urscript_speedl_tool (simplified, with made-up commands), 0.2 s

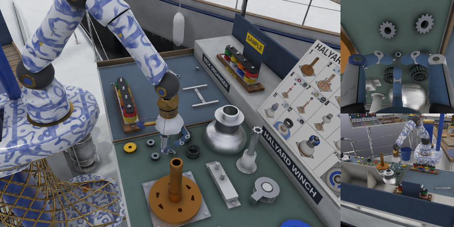R 7 682 608, 5 100 -1, 37 0 93, 19, tips 0 -18 133, 15 9 133, -15 9 133. Base. Camera 1577, 1 66 75, 100 -1 0

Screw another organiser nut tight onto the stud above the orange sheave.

speedl(in_tool([0.002, 0.009, 0.001, 0.00, 0.00, 0.00]), a=5)
rq_move(220)
set_thumb([0.000, 0.000, 0.000])
set_index([0.000, 0.000, 0.000])
set_middle([0.000, 0.000, 0.000])
set_base([0.000, 0.000, 0.00])
